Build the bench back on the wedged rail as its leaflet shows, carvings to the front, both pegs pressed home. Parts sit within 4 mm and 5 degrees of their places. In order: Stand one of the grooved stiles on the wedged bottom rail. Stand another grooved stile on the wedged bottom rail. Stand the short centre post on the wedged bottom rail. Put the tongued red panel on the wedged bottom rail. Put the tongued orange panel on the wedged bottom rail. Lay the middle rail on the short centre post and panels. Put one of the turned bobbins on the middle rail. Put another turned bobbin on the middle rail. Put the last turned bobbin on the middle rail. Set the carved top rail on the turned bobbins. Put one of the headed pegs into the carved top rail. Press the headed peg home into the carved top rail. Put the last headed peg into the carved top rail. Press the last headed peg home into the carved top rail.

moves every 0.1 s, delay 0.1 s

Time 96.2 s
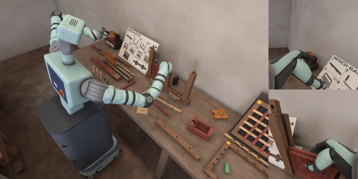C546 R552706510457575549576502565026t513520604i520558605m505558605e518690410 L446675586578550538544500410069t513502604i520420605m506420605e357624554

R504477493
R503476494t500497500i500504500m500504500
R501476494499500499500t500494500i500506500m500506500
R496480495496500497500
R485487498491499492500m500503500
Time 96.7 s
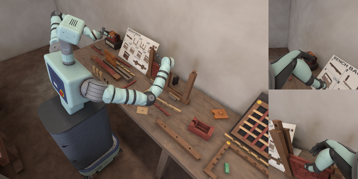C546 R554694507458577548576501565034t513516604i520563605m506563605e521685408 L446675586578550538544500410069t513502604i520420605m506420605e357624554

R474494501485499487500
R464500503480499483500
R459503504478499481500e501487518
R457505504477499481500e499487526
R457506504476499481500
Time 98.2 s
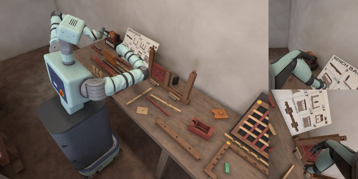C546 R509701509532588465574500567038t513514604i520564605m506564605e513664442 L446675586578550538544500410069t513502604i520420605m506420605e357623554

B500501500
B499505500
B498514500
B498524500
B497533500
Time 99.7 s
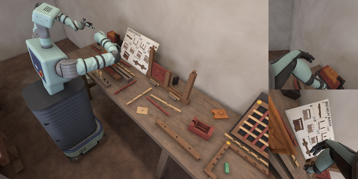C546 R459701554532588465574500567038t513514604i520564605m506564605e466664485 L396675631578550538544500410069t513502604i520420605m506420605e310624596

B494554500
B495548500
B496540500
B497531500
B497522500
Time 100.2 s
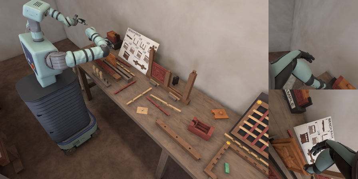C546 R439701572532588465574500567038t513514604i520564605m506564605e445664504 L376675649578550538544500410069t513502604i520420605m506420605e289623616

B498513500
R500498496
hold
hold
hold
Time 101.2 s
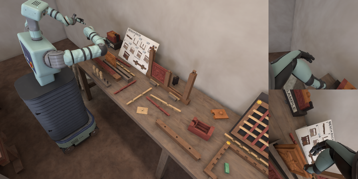C546 R436701575532588465574500567038t513514604i520564605m506564605e440664508 L373675652578550538544500410069t513502604i520420605m506420605e284624620

R503506495t500503500i500498500m500497500
R505511493i499499500m500499500
R507517491501501499500t500510499i499496500m500496499
R508520489t500501500i500499500m500499500
R508518490501501500500t500507499i500496500m500496499
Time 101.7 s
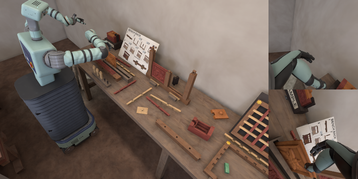C546 R439707572532588465575499566029t513520604i520562605m506562605e441668505 L373675652578550538544500410069t513502604i520420605m506420605e284624620

R506515492t500498500i500499500m500499500
R504511493t500505500i500497500m500498500
R502506495t500497501i500501500m500500501
R501503497i500501500
Ri500501500
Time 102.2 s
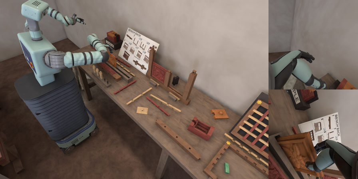C546 R442715569532588466575499566026t513521604i520560605m505560605e442673501 L373675652578550538544500410069t513502604i520420605m506420605e284624620

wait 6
Rt500506500i500496500m500495500
hold
Ri500496500m500495500
Rt500505500i500496500m500495500
Rt500504500i500496500m500495500
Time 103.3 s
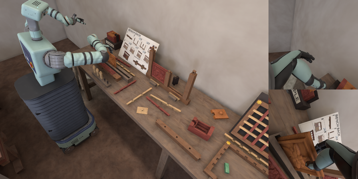C546 R442715569532588466575499566020t513524605i520556605m505555605e442674501 L373675652578550538544500410069t513502604i520420605m506420605e284624620

Rt500505500i500496500m500495500
Rt500501500i500496500m500499500
Rt500500499i500495500
Rt500506498i500499499m500496498
Rt501515496i499496498m499492497
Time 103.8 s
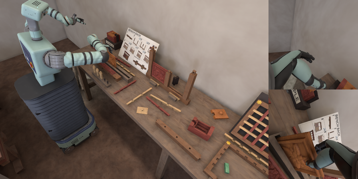C546 R442715569532588466575499566014t513525605i520551606m506552606e442674501 L373675652578550538544500410069t513502604i520420605m506420605e284624620

Rt502522492i498493497m499490495
R500498498t502523491i498491497m499489495
Ri499490497m499488495
R500497499
R500494499
R500491498
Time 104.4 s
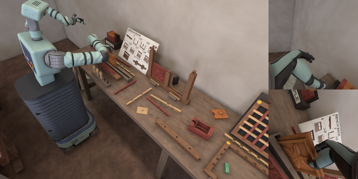C546 R442715569532588466575499566010t513528604i520551605m504551606e442674501 L373675652578550538544500410069t513502604i520420605m506420605e284624620

R499484498
R499476499
R499470499
R499466499
R499469499
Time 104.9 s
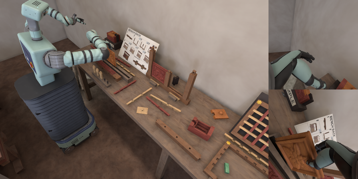C546 R442704569532588466575499566010t513528604i520551605m504551606e443668501 L373675652578550538544500410069t513502604i520420605m506420605e284624620

R499478498
R500488498
R500494498
hold
hold
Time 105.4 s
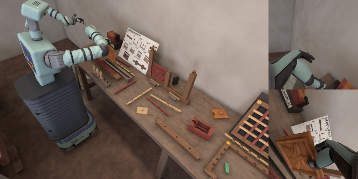C546 R442696569532588466575499566010t513528604i520551605m504551606e444660502 L373675652578550538544500410069t513502604i520420605m506420605e284624620

R504494495e501505497
R509489490e504503491
R517483483e509496482
R525476477500499500500
R529472473
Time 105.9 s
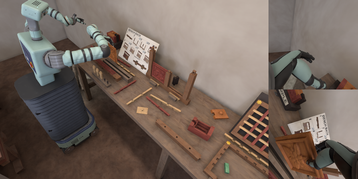C546 R448691564532588466575499566010t513528604i520551605m504551606e447660497 L373675652578550538544500410069t513502604i520420605m506420605e284623620

R531471472
R531471472
R531470472500499500500e506497473
R531470472
R531471471
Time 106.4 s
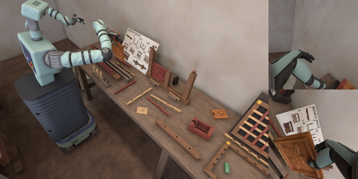C546 R466676550532589467574499568010t513528604i520551605m504551606e452655480 L373675652578550538544500410069t513502604i520420605m506420605e284623620

R531471471
R531470472499499499500
R530470472t501521492i498489496
R530471472500500500500
R530471472500500500500e500497489
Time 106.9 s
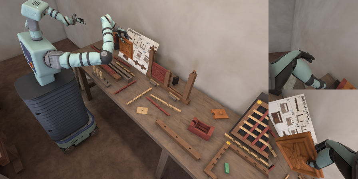C546 R484660534532588466573499568010t513528604i520551605m504551606e454651466 L373675652578550538544500410069t513502604i520420605m506420605e284623620

R530470473
R529471474500499499500
R526473476
R518481482
R510487488
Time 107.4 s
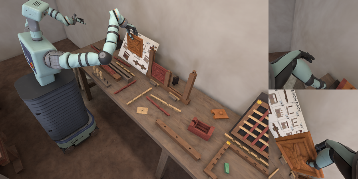C546 R501646521532589467572499569010t513528605i520551605m504551606e453647460 L373675652578550538544500410069t513502604i520420605m506420605e284624620

R504492495
R500496499500500500500
R498498500
hold
hold
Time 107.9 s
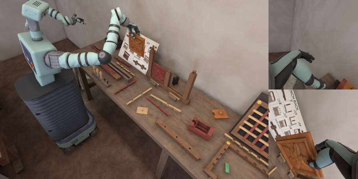C546 R503644519532589467572499569010t513528605i520551605m504551606e453646460 L373675652578550538544500410069t513502604i520420605m506420605e284624620

hold
R498498500
R497498500
hold
hold
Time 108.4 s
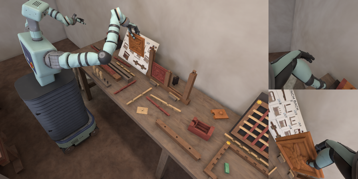C546 R503644519533589467572499569010t513528605i520551605m504551606e453646460 L373675652578550538544500410069t513502604i520420605m506420605e284624620

hold
B501498500
B504491500
B508481500
B511470500
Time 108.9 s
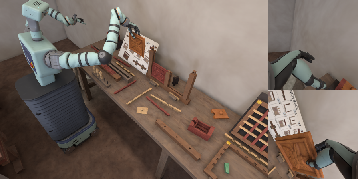C546 R504643519533588467572499569010t513528605i520551605m504551606e455646459 L375675651578550538544499410069t513502604i520420605m506420605e285624619

B515461500
B518454499
B521448499
B523444500
L498499500 B524441500
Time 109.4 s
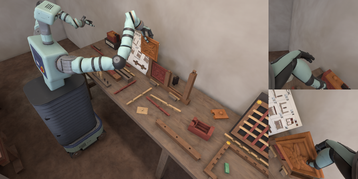C546 R529644505532589467572499569010t513528605i520551605m504551606e476646448 L400675639578550538544500410069t513502604i520420605m506420605e307624608

B524440499
B523440499
B522443499
B521448499
B519454500
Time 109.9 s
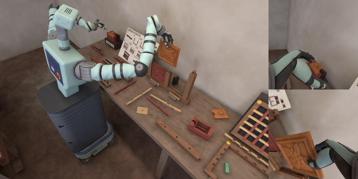C546 R561645489532589467573499569010t513528605i520551605m504551606e508646431 L432675622578550538544500410069t513502604i520420605m506420605e339624592

B515461500
B512470500
B508479500
B504489499
hold
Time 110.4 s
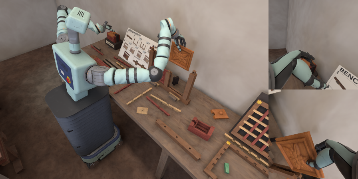C546 R577645480532589467573499569010t513528605i520551605m504551606e526646422 L449675614578550538544500410069t513502604i520420605m506420605e357624583

Rt500521492m501489495
hold
hold
Ri498489495m499490495
hold
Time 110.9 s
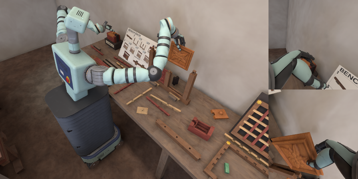C546 R577644481532588467573499569010t512528605i520550605m507551606e527646421 L448675614578550538544500410069t513502604i520420605m506420605e359624582

hold
hold
Rt503522491i498491496
hold
R499499499
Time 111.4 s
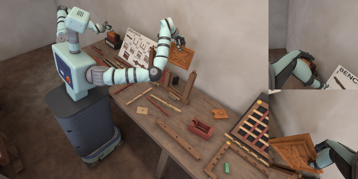C546 R577644480532589467573499569010t511528605i520550604m507551606e527646421 L448675614578550538544500410069t513502604i520420605m506420605e358624582

R499500499
R499502499500501499500
R500504499500503499500t504521492m498489495
R500507498500503499500
R500508498500503499500
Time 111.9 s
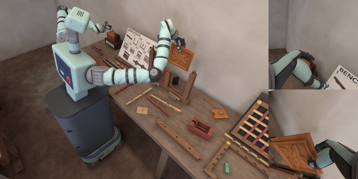C546 R577647480532588466574499567010t512528605i520550604m507551606e527647421 L448675614578550538544500410069t513502604i520420605m506420605e358624582

R501508498500503499500
R501508499501503499500
R500508499501503499500
R500508498500503499500
R501507498500503499500
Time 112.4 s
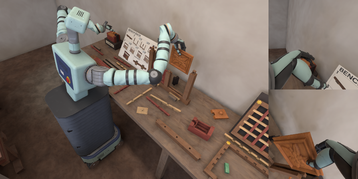C546 R578653480532588464578497562010t513528605i520550604m507551606e527650419 L448675614578550538544500410069t513502604i520420605m506420605e358624582

R500507498500503499500
R499505499500502499500
R500502499
R499500499500501500500
hold
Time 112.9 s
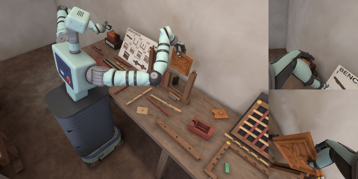C546 R579657479532587463580496559010t513528605i520550604m507551606e527652418 L448675614578550538544500410069t513502604i520420605m506420605e358624582

hold
hold
hold
R499498500
R499499500500499500500
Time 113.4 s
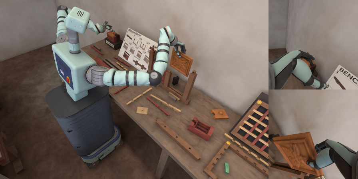C546 R579657479531587463581496559010t513528605i520550604m507551606e527652418 L448675614578550538544500410069t513502604i520420605m506420605e358624582

hold
R498500499499499500500
R499501499499498500500
R499500499499498501500
R499500499499498501500
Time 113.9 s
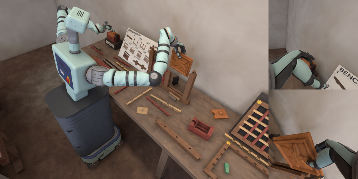C546 R579658479532587463579497561010t513528605i520550604m507551606e527653418 L448675614578550538544500410069t513502604i520420605m506420605e358624582

R498500499499498500500
R498499499t504522492i498491497m498488495
R499498500500499501500
R499498500
hold
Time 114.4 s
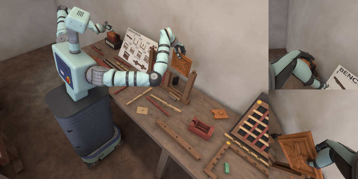C546 R580659479532587462577499563010t515528605i519552605m506550606e527653418 L448675614578550538544500410069t513502604i520420605m506420605e358624582

Rt500521491i499489496m499490495
hold
hold
hold
R498498499500499500500
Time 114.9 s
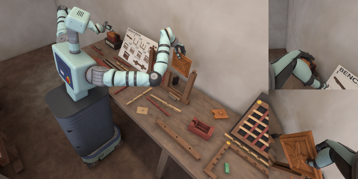C546 R580659479532587462577499563010t516528605i519552605m506550606e527653418 L448675614578550538544500410069t513502604i520420605m506420605e358624582

R498498499499498500500t499521491
R499497499499498500500
R499497499499498501500
R498498500499498501500
R498498500500497501500
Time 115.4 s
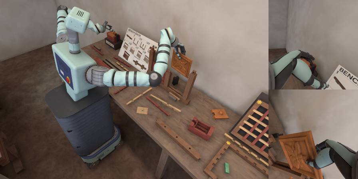C546 R580659479532587462575501566010t515528604i519552605m506550606e527653418 L448675614578550538544500410069t513502604i520420605m506420605e358624582

R498498499500497501500t499521492
R499497499499498501500
R499497499499498501500
R498498500500497501500
R498498499499497501500
